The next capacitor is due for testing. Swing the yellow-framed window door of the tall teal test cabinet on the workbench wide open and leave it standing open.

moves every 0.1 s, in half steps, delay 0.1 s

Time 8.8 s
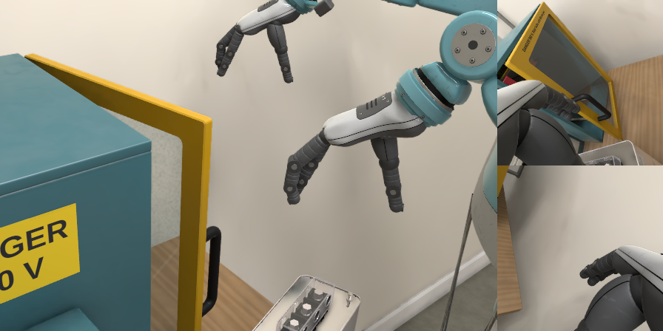C528 R514596519500600500401500514096t515488623i521606624m504606625e582562573 L539593412500600500599500486096t515512623i521394624m504394625e607584367

hold
R502496501 L496504502497502501500t500496501i500505501m500505500
R503490502 L490508508492502502500
R505482503 L482516519483506506500t500496501i500505501m500505500
R509472505 L470524531473508510500t500494500i500504500m500505500
R512462507 L463532539469510509500t500495501m500501500
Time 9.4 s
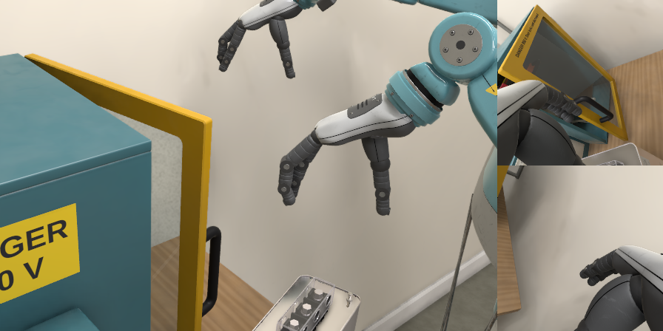C528 R515593519500600500401500514096t515488623i521606624m504606625e583561573 L536595414497600491599501483093t515508624i521400626m504399625e604586369

R514452508 L462534545468510511500t500484502i500510501m500505500
R516448507 L461536546468512511500t500496500i500502500m500502500
R518442508 L461538546468512511500t500488501i500507501m500505500
R517442510 L460540544471510510500t500507499i500496499m500499500
R518442508 L461540542471510510500m500499500
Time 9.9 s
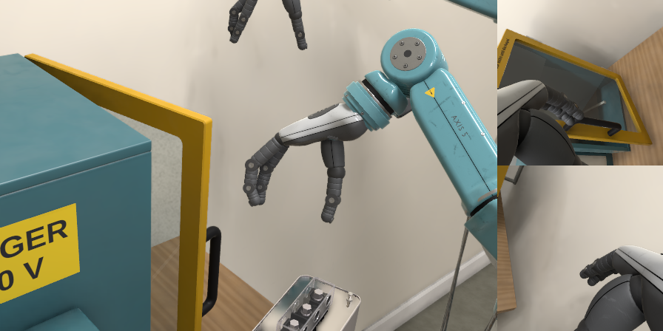C528 R519579522500600500401500514096t515488623i521606624m504606625e584555575 L525605425486592463596504473073t515494626i521409626m504405625e590593380

R518442508 L460540539468512511500
R518446508 L462538536468512511500i500498500
R516452507 L464538530468512511500
R512458507 L466538522468510511500
R509470505 L467534513471510510500
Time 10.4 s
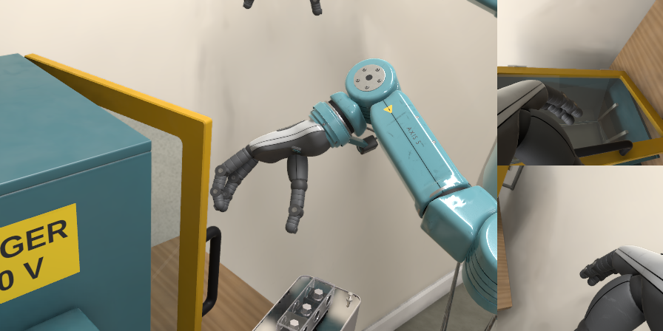C528 R523565524500600500401500514096t515488623i521606624m504606625e587547575 L514614433473575440593503462085t515503625i521403625m504403625e582598391

R506480501 L471530506472510509500
R504488500 L478524498477508507500
L486516496484506504500
L493508496491504504500
hold
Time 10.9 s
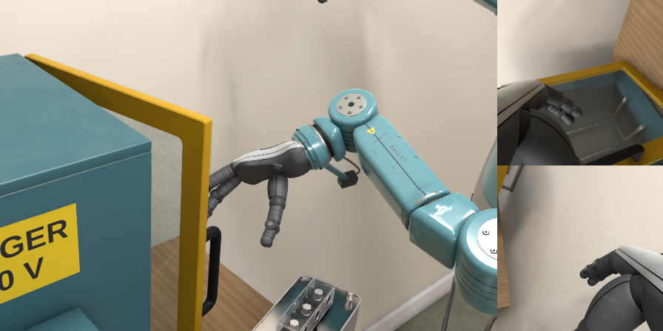C528 R525561525500600500401500514096t515488623i521606624m504606625e588544575 L508620433464559428590500456085t515503625i521403625m504403625e581601395

L500502500500500500500
hold
L500500500t500501500m500501500
L497500493t500496500i500506500m500506500
L493504484t500490500i500511500m500512500
L488510474i500511500m500512500
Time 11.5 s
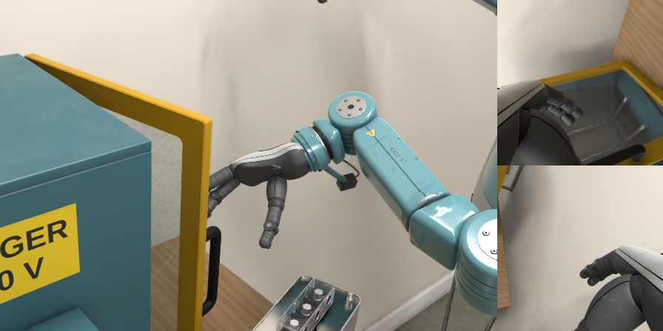C528 R525561525500600500401500514096t515488623i521606624m504606625e588544575 L507620433464559428589500455083t515503625i521405626m504405625e581601394

L482512464499500502500t500491499i500511500m500512500
L479514457496500502500t500491500i500511500m500512500
L478514454t500490500i500511500m500512500
L481512458t500489500i500512500m500512500
L482508464t500490500i500513500m500512500
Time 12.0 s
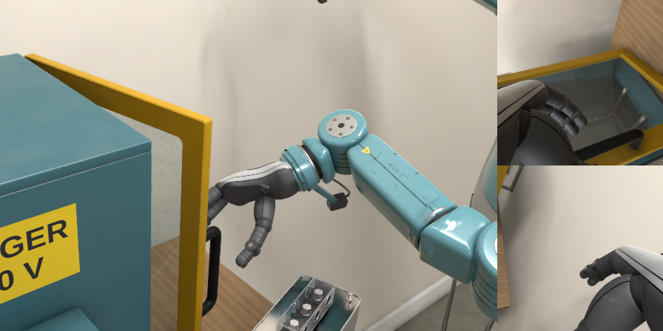C528 R525561525500600500401500514096t515488623i521606624m504606625e588544575 L503623423463557426589500455048t515487625i521423626m504425625e584600390

L486504473t500490500i500513500m500512500
L491502480t500489500i500512500m500508500
L494500490t500488500i500507500m500506500
L498500496t500496499i500503499m500501499
Lt501491497i500508497m500506498
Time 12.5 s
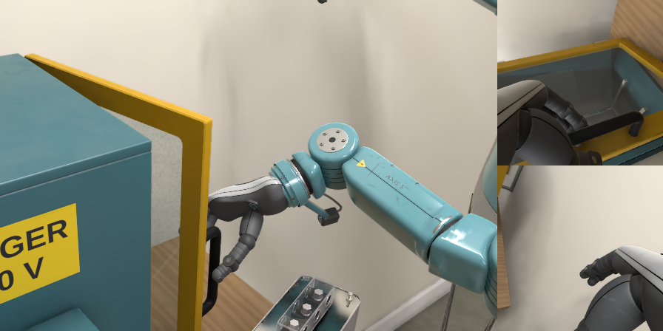C528 R525561525500600500401500514096t515488623i521606624m504606625e588544575 L499625417463557427590500455015t515471625i521441626m504440626e586600387

Lt500497500i500501500m500502500
Li500499501
Lt499499501m500499501
L503500507t500493498i500504498m500502499e497494501
L507500516500496500500t500498500i500499500m500499500
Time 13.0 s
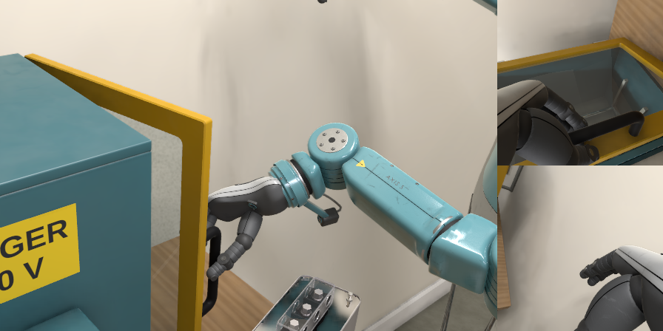C528 R525561525500600500401500514096t515488623i521606624m504606625e588544575 L499625417463557427589500455007t516465624i521443626m504443625e586599387

L514498531500490500500m500499500
L521500547500486500500t500502501i500497501
L526500566500484500500
L527500584500482500500
L523500595497484501500
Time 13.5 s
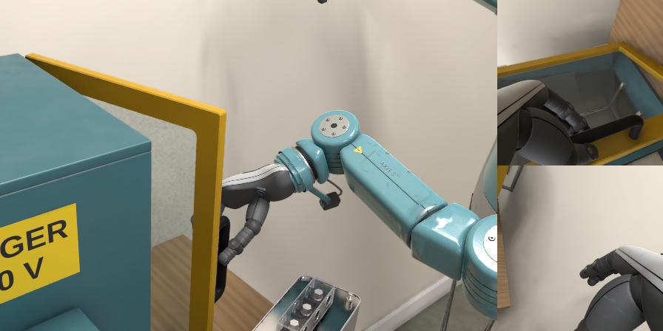C528 R525561525500600500401500514096t515488623i521606624m504606625e588544575 L504625426470557424593500464007t515464625i521443625m504443625e581602395

L515500600497486501500
L507500602500490500500e463502597
L498500601
L490500599500500500500
L483500599500504500500
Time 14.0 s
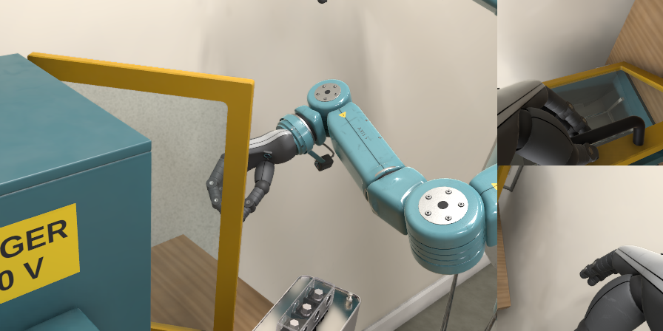C528 R525561525500600500401500514096t515488623i521606624m504606625e588544575 L507624453478557420597500474007t515465625i521443625m504442625e572605420

L475500597500510500500t500498499
L468500593500514500500
L461500589500518500500
L453500586500522500500
L448500583500526500500t499500500
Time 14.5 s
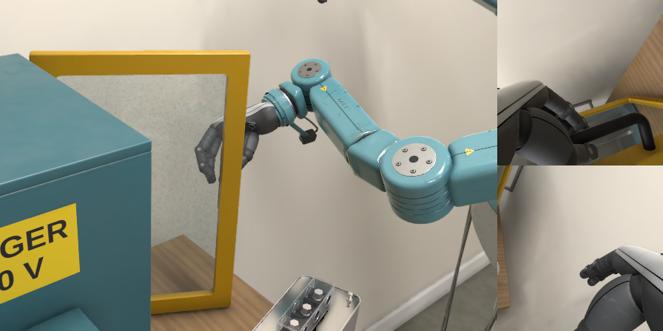C528 R525561525500600500401500514096t515488623i521606624m504606625e588544575 L500624478472556422594500466006t516463624i521443625m504442625e569601443

L443502580500530500500e500460558
L440502574502532501500e498448550
L438500565502534501500e500446547
L441500553502534501500e506460545
L448500541502530501500e513474545
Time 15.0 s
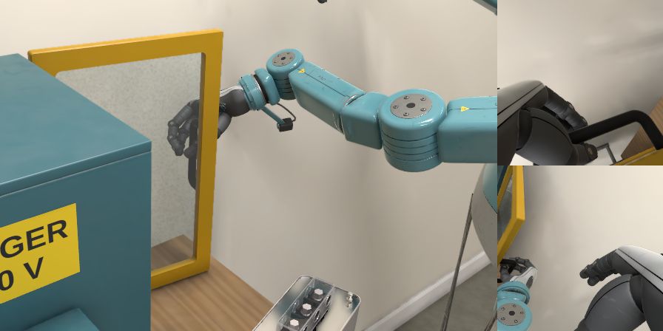C528 R525561525500600500401500514096t515488623i521606624m504606625e588544575 L484625499453556432582499443006t515463624i521443625m504442625e570590460

L462500529502522501500e516484540
L475500518500516500500e514490531
L485502510e510494518
Le505496508
L497500498
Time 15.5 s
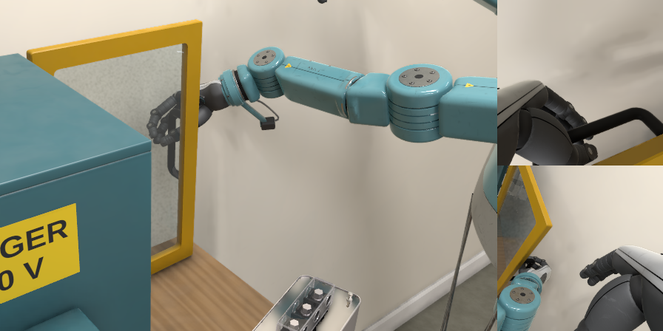C528 R525561525500600500401500514096t515488623i521606624m504606625e588544575 L475624506441555441571500430006t515463624i521443625m504442625e573585471

hold
Lt500502500i500499500m500499500
Lt500507500i500493500m500493500
Lt500510500i500490500m500490500
hold
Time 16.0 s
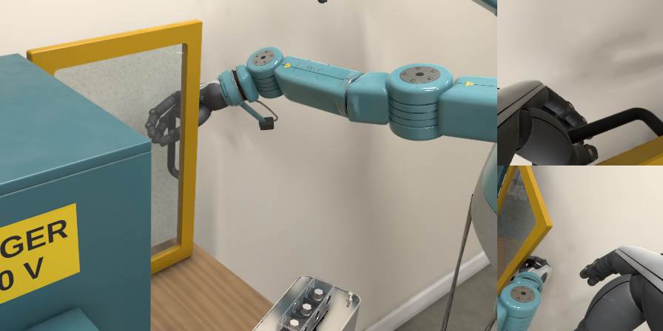C528 R525561525500600500401500514096t515488623i521606624m504606625e588544575 L474624506441556441571500429010t515466624i521441625m504440625e573585471

hold
hold
hold
L504500505
L512500512
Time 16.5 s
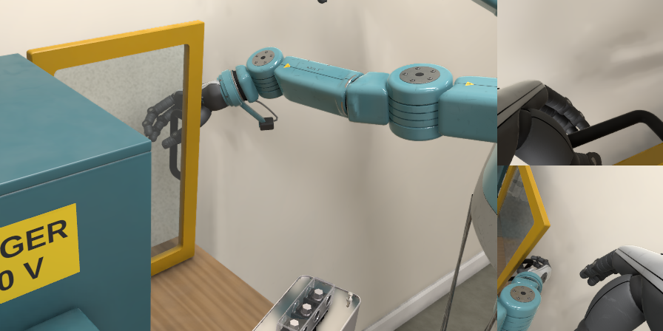C528 R525561525500600500401500514096t515488623i521606624m504606625e588544575 L474624506441556441571500429026t515473624i521433625m504432625e573585471

L523500520
L534500529
L544500535
L549498539
L543496530500500500500
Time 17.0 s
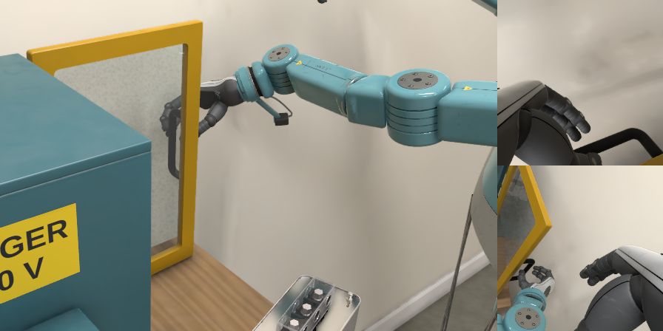C528 R525561525500600500401500514096t515488623i521606624m504606625e588544575 L483624514441556441571500429027t515474624i521433625m504432625e572586469

L534498520
L522498511
L509500505
hold
hold
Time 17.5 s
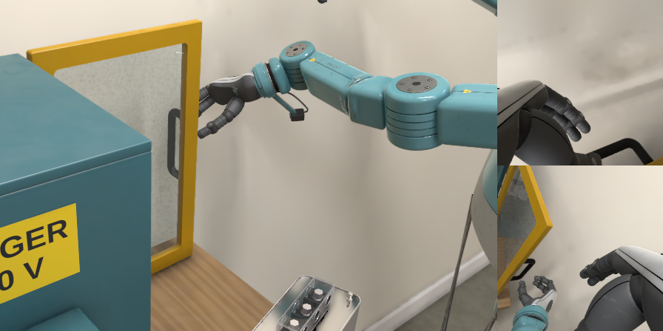C528 R525561525500600500401500514096t515488623i521606624m504606625e588544575 L489624518441555441571500429027t515474624i521433625m504432625e572587467

L502500501t501501500i500499500m500499500
L513498501t501507500i500493500m500493500
L527494505t500512500i500488500m500488500
L544492508t500516500i500484500m500484500e492498479
L556492508t500518500i500483500m500483500e491498476
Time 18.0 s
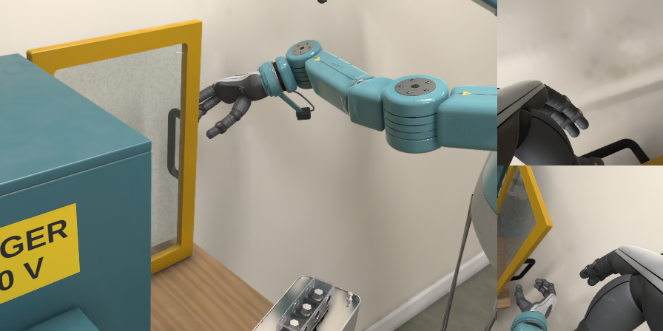C528 R525561525500600500401500514096t515488623i521606624m504606625e588544575 L493623518441556441571500429044t515482624i521424625m504423625e571588466

L551494507t500518500i500483500m500483500
L535496504t500516501i500483500m500483500
L517498503t500513500i500489500m500487500
Lt500508499i500493499
L500500500
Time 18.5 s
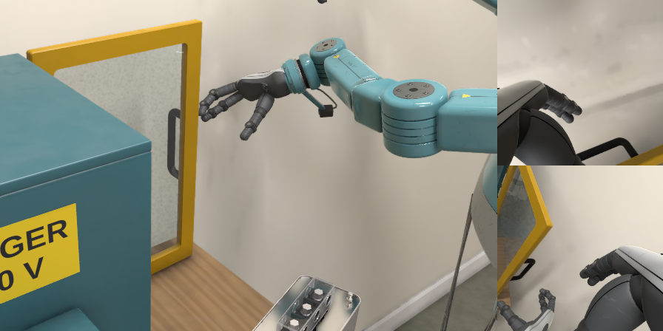C528 R525561525500600500401500514096t515488623i521606624m504606625e588544575 L502622520441556441571500429094t515507624i521398626m504398626e570588462

R500500500
hold
hold
hold
hold
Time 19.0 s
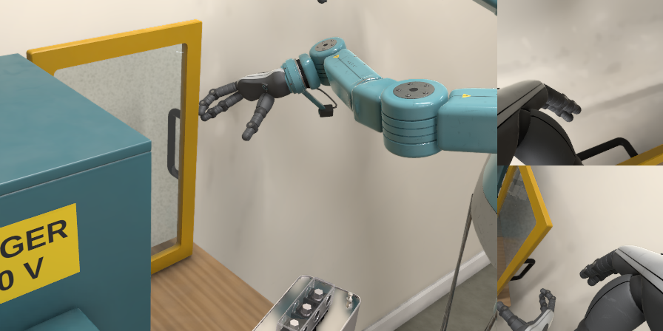C528 R524561525500600500401500514096t515488623i521606624m504606625e588544575 L502622520441556441571500429096t515510624i521396625m504397625e570588462

hold
hold
hold
hold
hold
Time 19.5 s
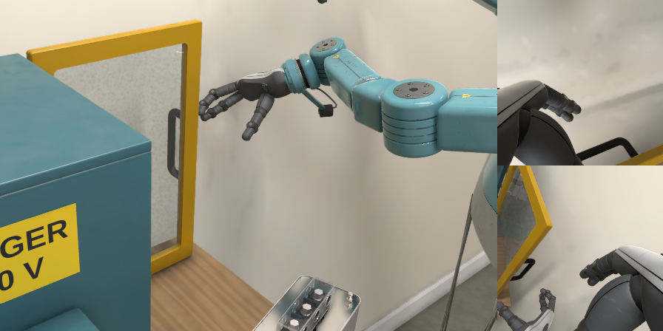C528 R525561525500600500401500514096t515488623i521606624m504606625e588544575 L502622520441556441571500429096t515510624i521396625m504397625e570588462

done
